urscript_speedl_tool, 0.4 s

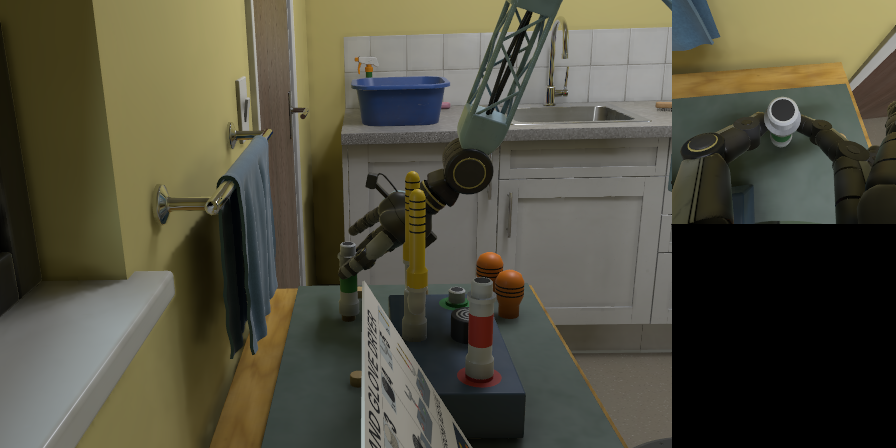R 15 454 1235, -72 68 14, 20 0 98, 25, tips 0 -28 175, 30 118 162, 0 20 177, -30 117 163. Camera 577, -1 29 96, 100 3 0

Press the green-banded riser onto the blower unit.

speedl(in_tool([-0.011, 0.004, -0.178, -0.19, 0.42, 0.15]), a=5)
rq_move(239)
set_thumb([0.000, 0.004, -0.001])
set_index([0.000, -0.025, 0.016])
set_middle([0.000, -0.002, -0.002])
set_ring([0.000, -0.013, 0.009])
